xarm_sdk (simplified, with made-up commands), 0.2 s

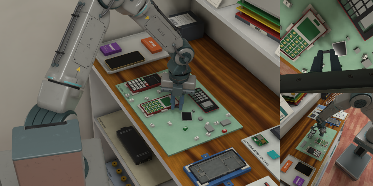R 333 -410 49, 0 0 -100, -33 -94 0, 15. Base. Camera -818 -54 1094, 76 -15 -64, -19 -98 0
arm.set_servo_cartesian([333.1, -409.7, 49.4, 180.0, 0.1, -19.4])
arm.set_gripper_position(118)
base.move(0.0, 0.0, 0.0)

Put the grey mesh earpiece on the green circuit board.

arm.set_servo_cartesian([371.3, -412.6, 49.2, 180.0, 0.1, -49.4])
arm.set_gripper_position(95)
